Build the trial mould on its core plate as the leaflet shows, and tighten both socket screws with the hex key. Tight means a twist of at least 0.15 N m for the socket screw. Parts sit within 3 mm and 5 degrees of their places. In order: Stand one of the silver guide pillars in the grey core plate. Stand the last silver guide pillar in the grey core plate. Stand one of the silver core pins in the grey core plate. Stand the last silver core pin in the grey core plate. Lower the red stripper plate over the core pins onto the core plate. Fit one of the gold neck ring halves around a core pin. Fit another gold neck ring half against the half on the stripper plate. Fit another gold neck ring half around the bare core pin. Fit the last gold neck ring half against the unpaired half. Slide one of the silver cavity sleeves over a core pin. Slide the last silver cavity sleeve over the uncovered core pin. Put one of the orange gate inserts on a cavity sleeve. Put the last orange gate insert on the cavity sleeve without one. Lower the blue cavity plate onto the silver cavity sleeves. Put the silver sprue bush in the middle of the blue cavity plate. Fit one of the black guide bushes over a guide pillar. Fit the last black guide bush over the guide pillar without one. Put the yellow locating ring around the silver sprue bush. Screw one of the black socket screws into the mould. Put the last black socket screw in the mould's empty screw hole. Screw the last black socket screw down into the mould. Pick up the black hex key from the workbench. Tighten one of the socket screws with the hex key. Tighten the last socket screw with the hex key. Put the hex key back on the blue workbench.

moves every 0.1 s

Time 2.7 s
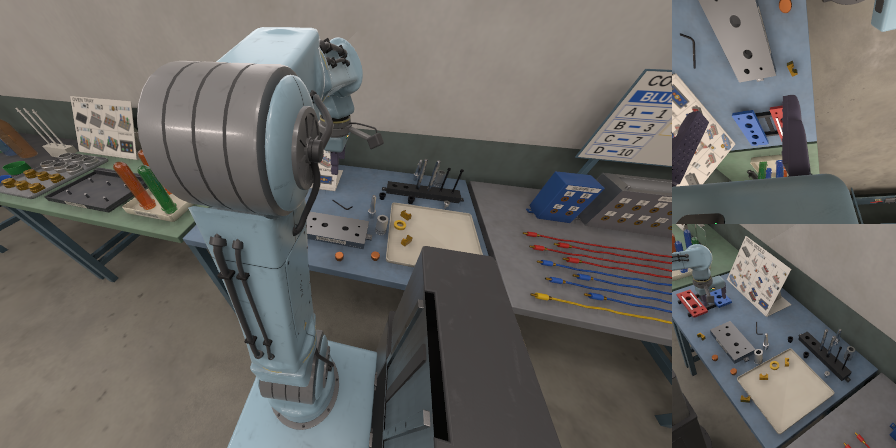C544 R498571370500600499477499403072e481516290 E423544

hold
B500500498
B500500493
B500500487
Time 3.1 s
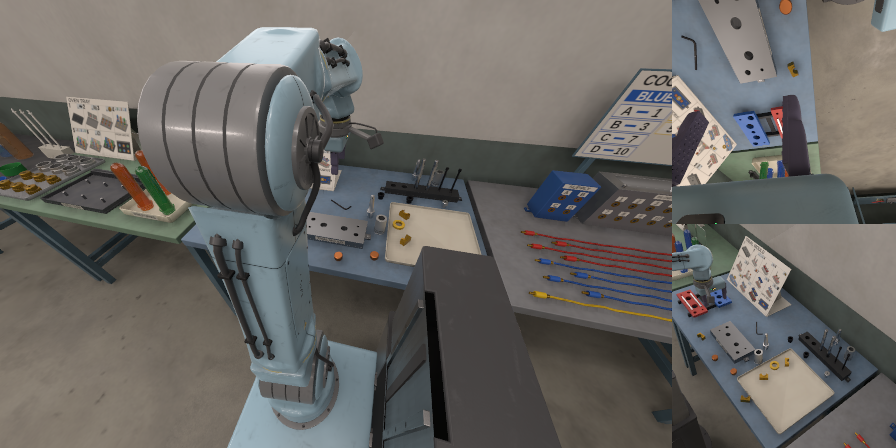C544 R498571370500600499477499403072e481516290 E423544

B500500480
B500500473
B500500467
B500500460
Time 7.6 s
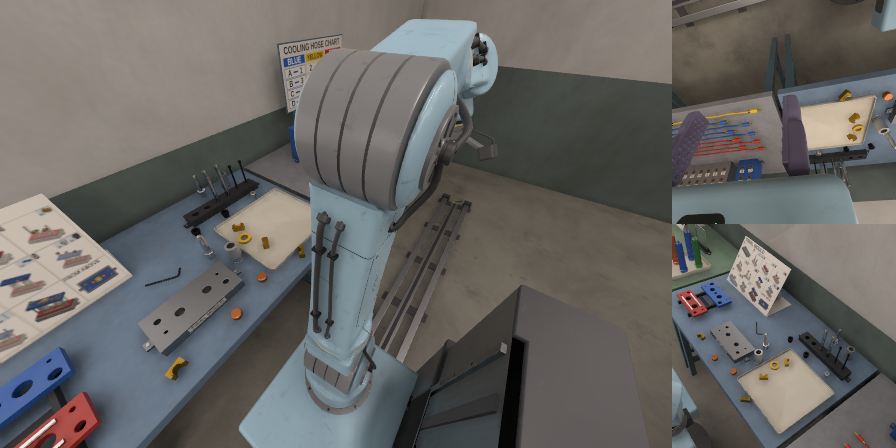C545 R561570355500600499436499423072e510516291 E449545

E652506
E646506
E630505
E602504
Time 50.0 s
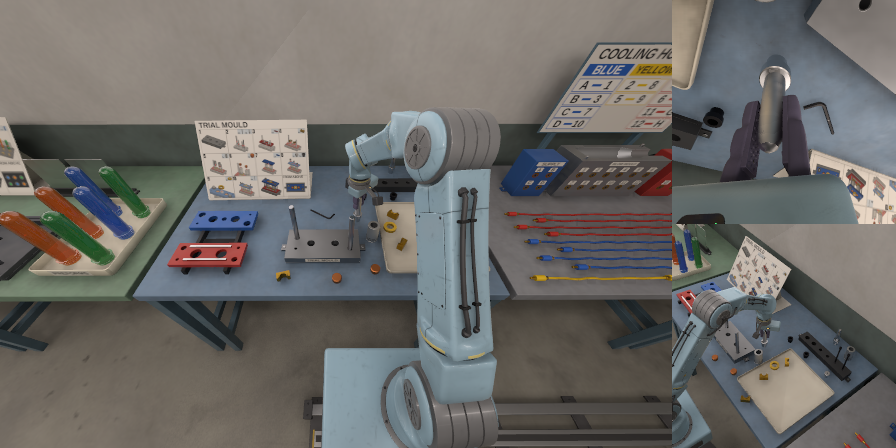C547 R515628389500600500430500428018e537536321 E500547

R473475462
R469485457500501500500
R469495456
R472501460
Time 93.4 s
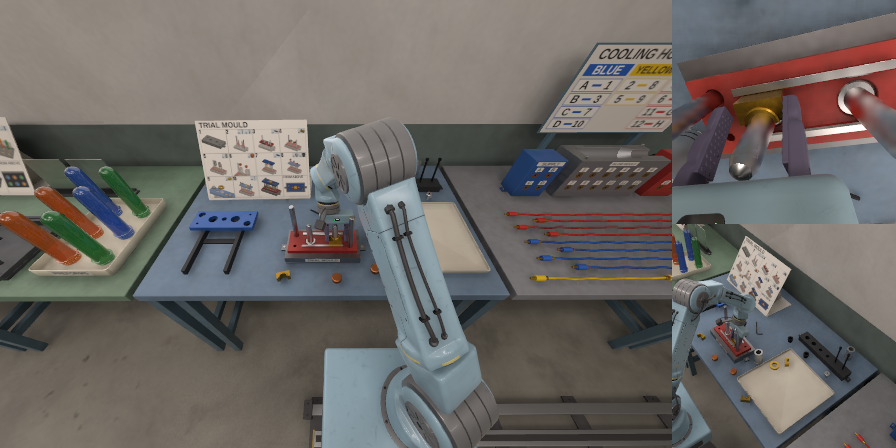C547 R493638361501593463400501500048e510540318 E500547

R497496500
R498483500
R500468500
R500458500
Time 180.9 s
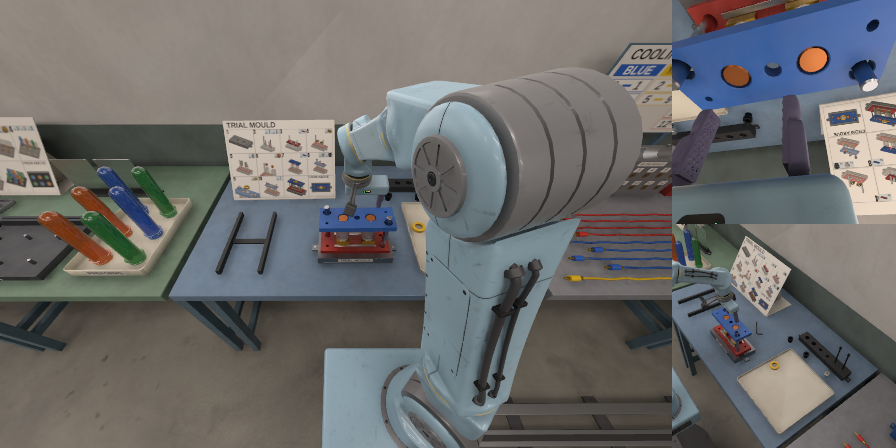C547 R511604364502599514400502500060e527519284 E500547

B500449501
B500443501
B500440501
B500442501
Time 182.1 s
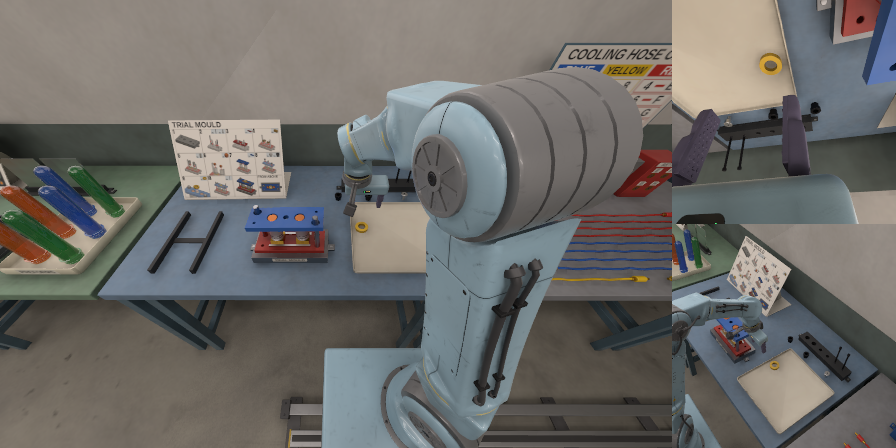C547 R511604364501599514400501500060e527519284 E500547

hold
hold
R508495509499498500480
R517491520499495499500
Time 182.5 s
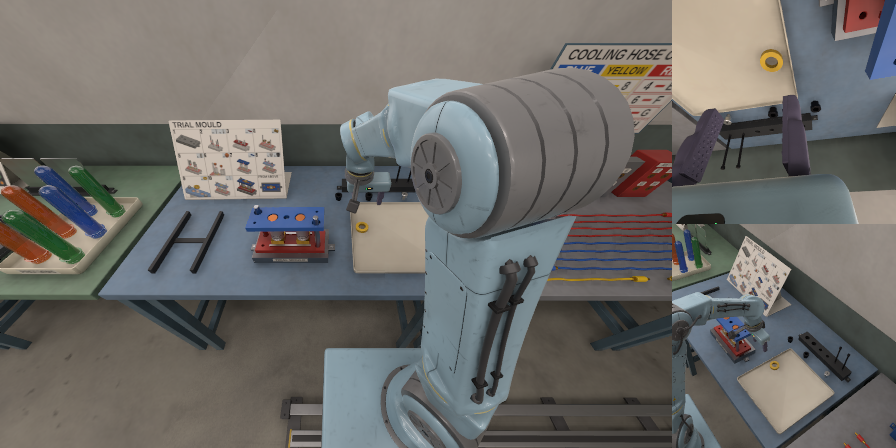C547 R514602367501599513400502498052e526520285 E500547

R528493533498492499500
R537497542497489499500
R542502547497488499500
R542506548497488499500
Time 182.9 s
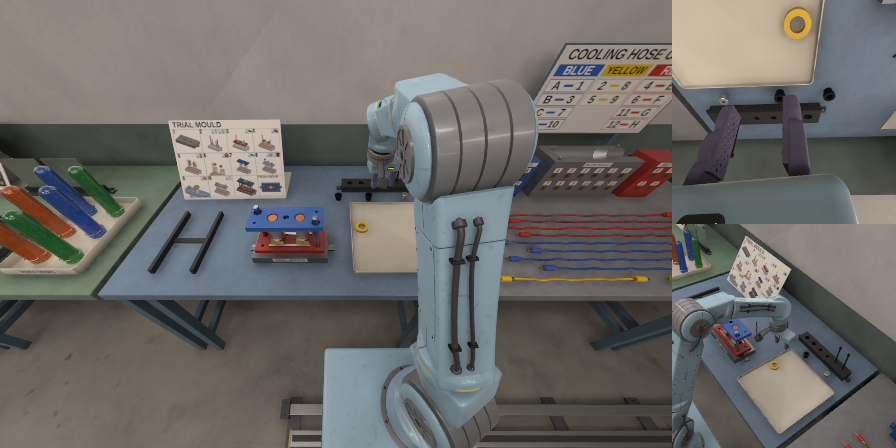C547 R530602385501600509402503481040e527525300 E500547

R540510546497489499500
R541514547497489499500
R540518546497488500500
R539523545498489500500
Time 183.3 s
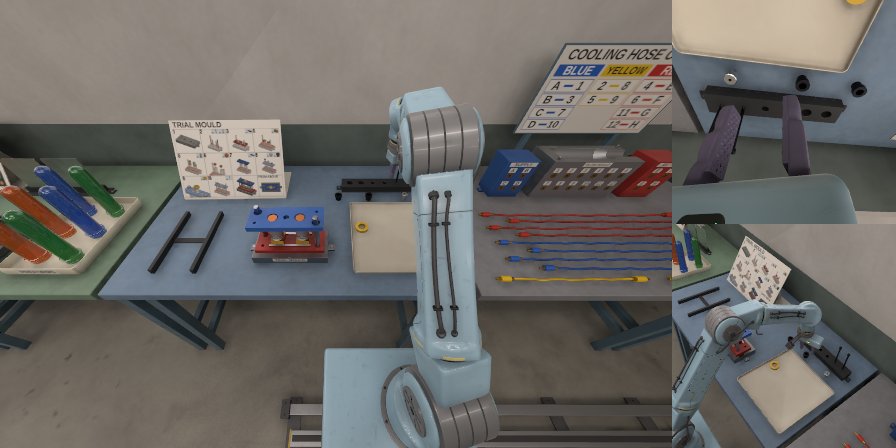C547 R547608405500600504407502464040e533537322 E500547

R538530543498489500500
R534536539498490500500
R528544534498492500500
R522550527499494500500
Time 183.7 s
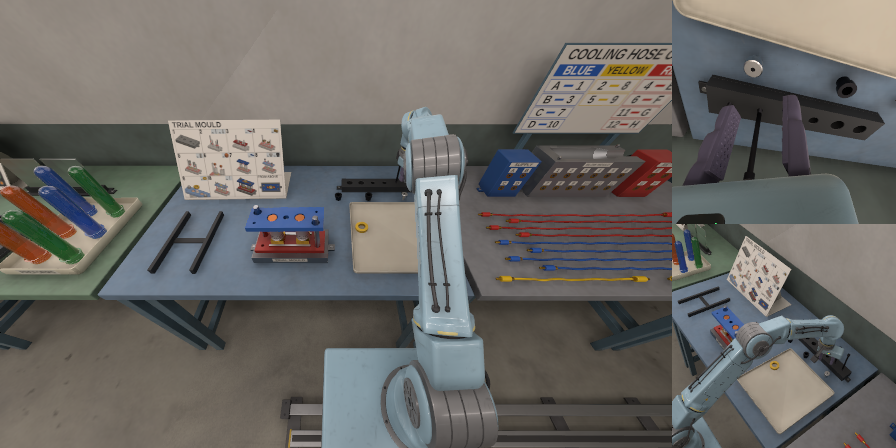C547 R562626421500600500412500452040e543556341 E500547

R513547516500496500500
R505539508
R501523503
hold
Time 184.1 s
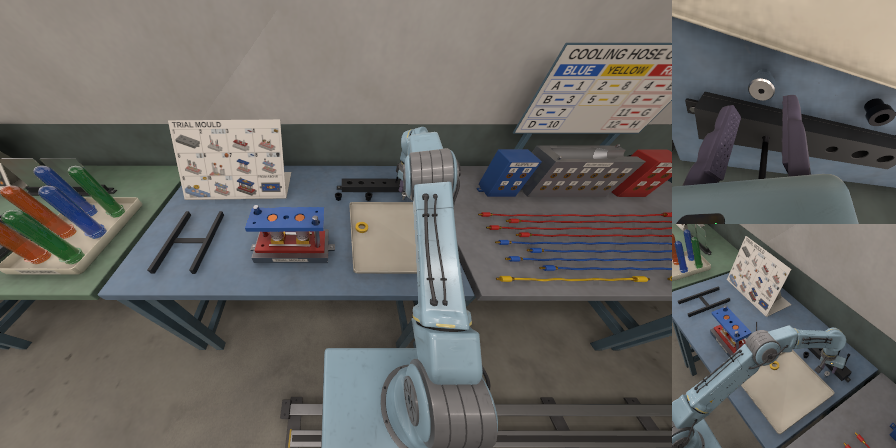C547 R565640424500600500414500449040e547566347 E500547

hold
hold
hold
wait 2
R499500500
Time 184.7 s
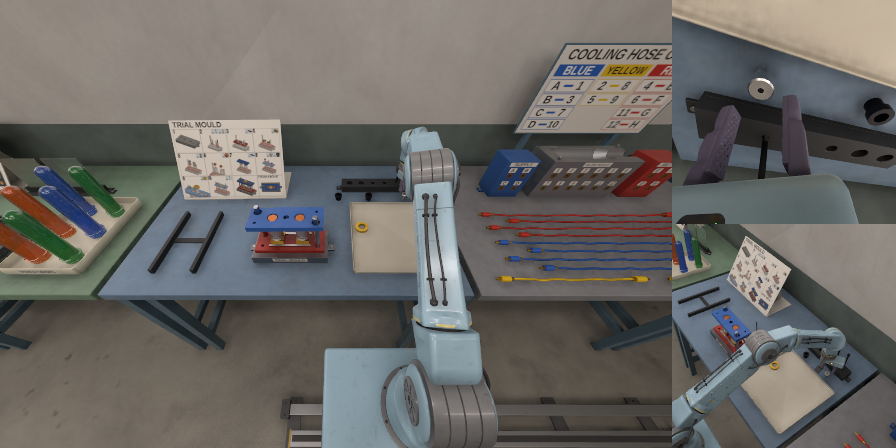C547 R564639424500600500414500450040e547566347 E500547

hold
hold
hold
R502510502
R504520503499499499500
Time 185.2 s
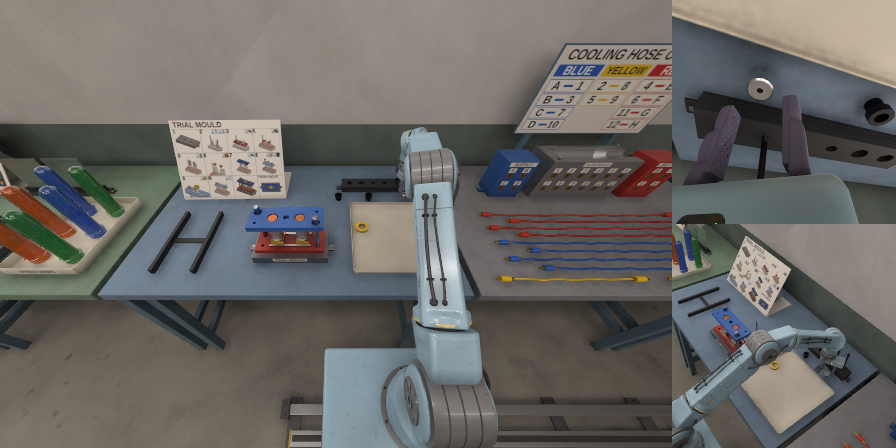C547 R564641425500600500414500450040e547567348 E500547

R504523503
R501518501500500500487
R502509501
R504503502
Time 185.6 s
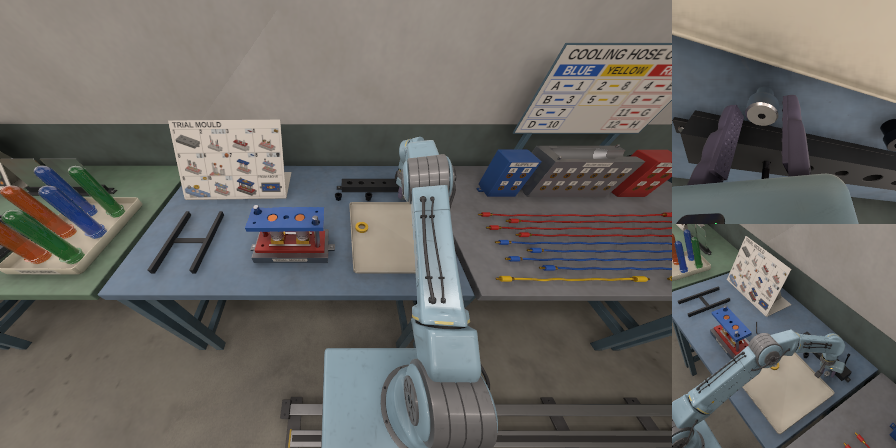C547 R566648425500600499414500449033e548571350 E500547

R503500502
R501500501
hold
R501500500500500500473
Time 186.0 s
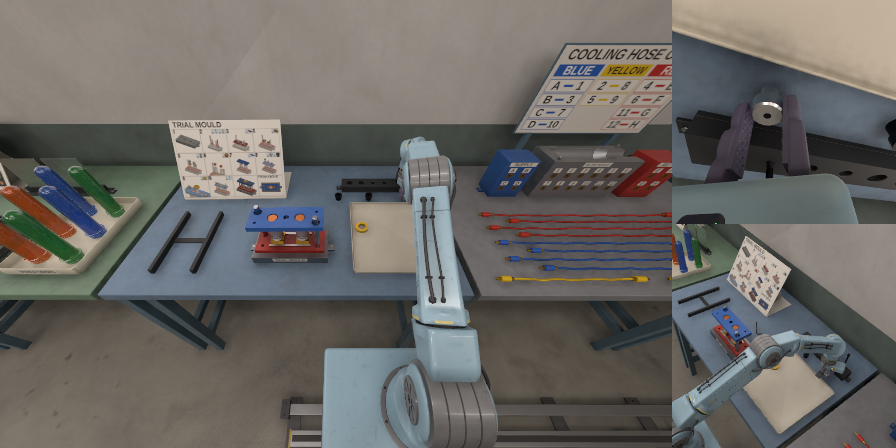C547 R566648426500600499414500449027e548572350 E500547

hold
hold
hold
hold
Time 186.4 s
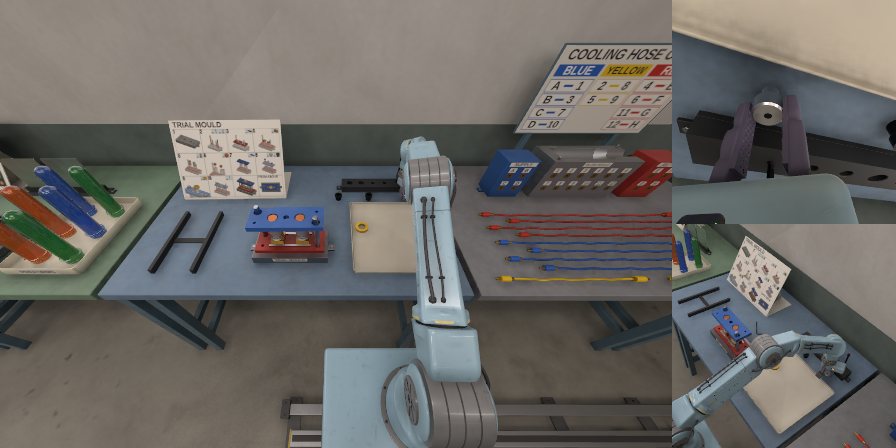C547 R567648426500600499414500449025e548572350 E500547

hold
R498486499
R495470497e493485493
R486456491500499500500e487474486
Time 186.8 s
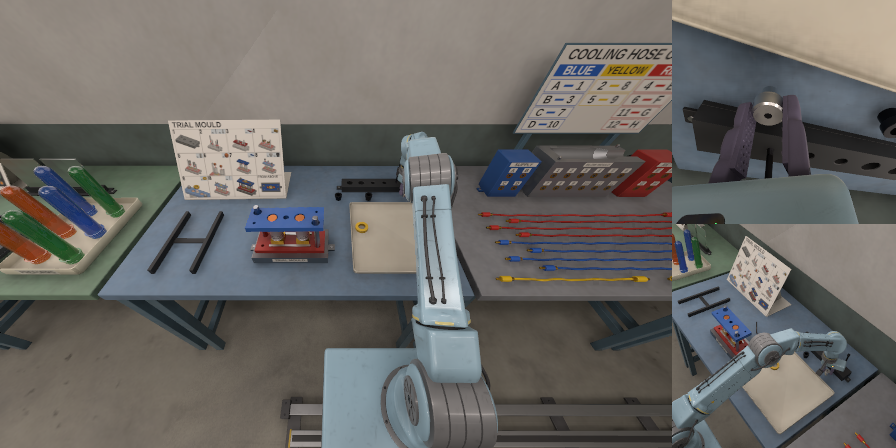C547 R566642425500600500414500449025e547569349 E500547

R475451485500498500500
R465451479500497500500
R457458474500497500500
R452467471500497500500
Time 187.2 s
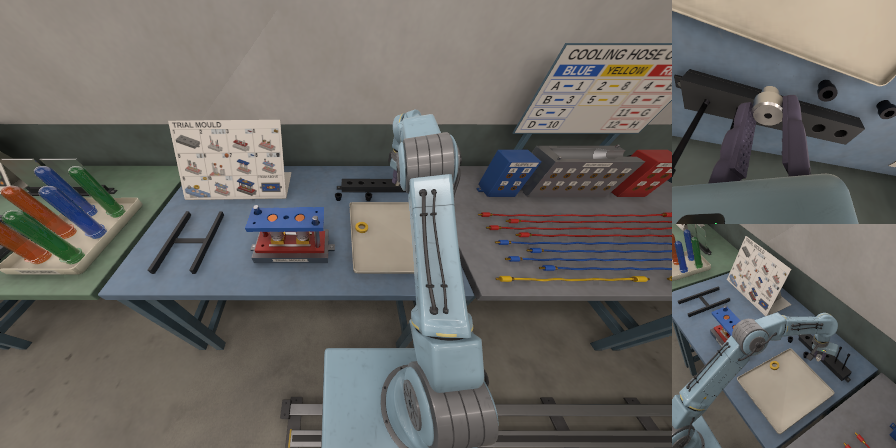C547 R551622417500600500416500446025e538553338 E500547

R450472470499497500500
R448477469499496500500
R446481468500496500500
R445484467500496500500
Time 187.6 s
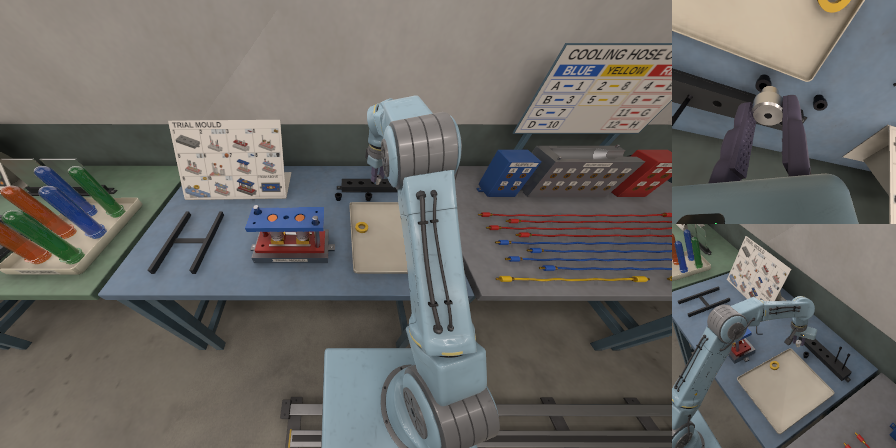C547 R528612403500600500419500442025e528540324 E500547

R445487467499496500500
R445490467499497500500
R445491466500497500500e478488473
R445493467500496500500
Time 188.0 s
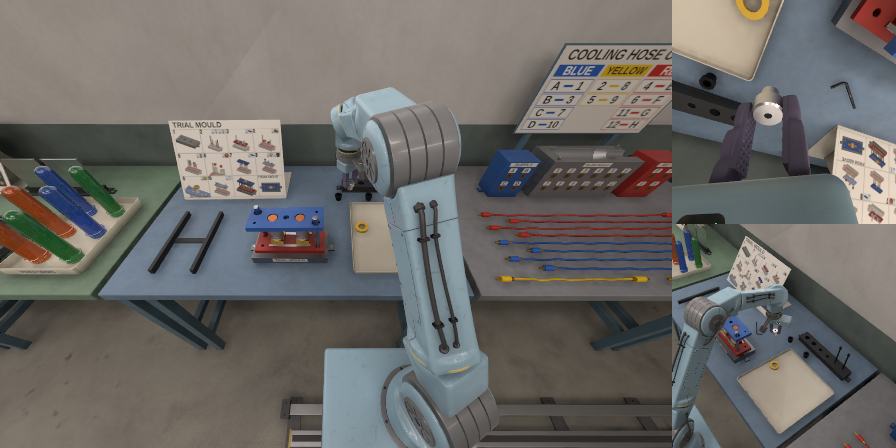C547 R504607389500600500422500438025e519533311 E500547

R444494466500496500500
R445496467499496500500
R444498467499496500500
R445501468500496500500
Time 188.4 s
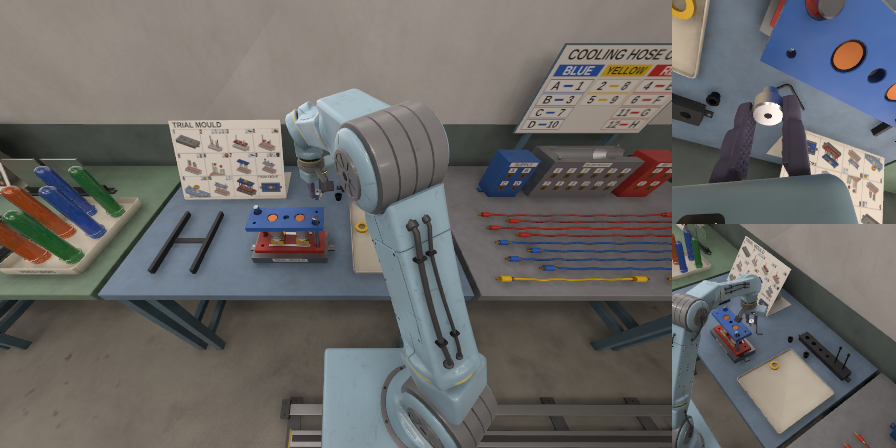C547 R479605374501600500426500433025e511531303 E500547

R448503469500496500500
R458506474
R471508482500498500500
R485505491
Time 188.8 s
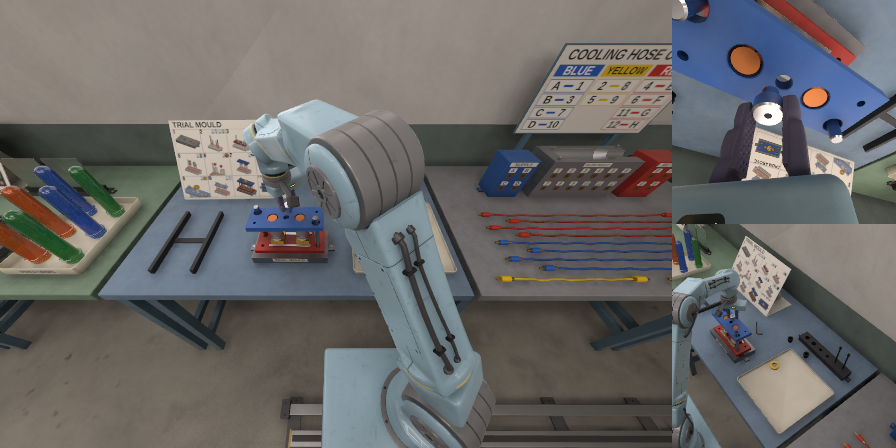C547 R461607363501600500429501430025e504531298 E500547

hold
R501500501
hold
R500500500
